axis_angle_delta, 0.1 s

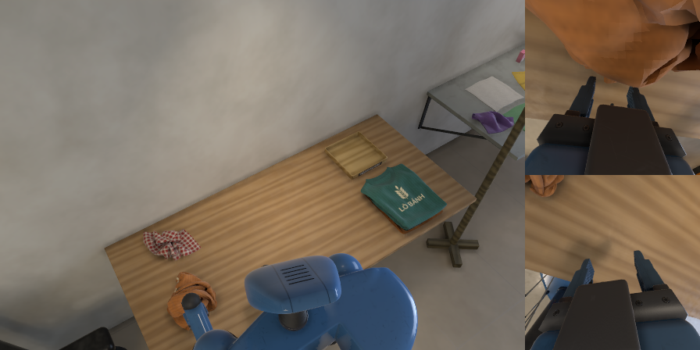R 431 -117 962, 35 -1 -94, 53 -82 20, 70. L 465 175 844, 0 0 -100, -1 -100 0, 55. Base. Camera -344 293 2741, 55 -32 -77, -54 -84 -3

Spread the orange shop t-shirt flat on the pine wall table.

right position: 0.0 0.0 0.0
left position: 0.1 -0.2 -1.1
